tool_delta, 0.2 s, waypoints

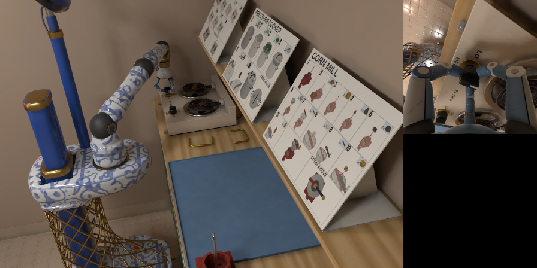R -260 936 2039, -1 100 0, 99 1 13, 29, tips 0 -23 132, 19 11 132, -19 12 132. Base. Camera 1034, -4 52 86, 100 8 0

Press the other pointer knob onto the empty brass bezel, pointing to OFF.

R500500507500500500485t500526479i465483461m533480463 B500500500
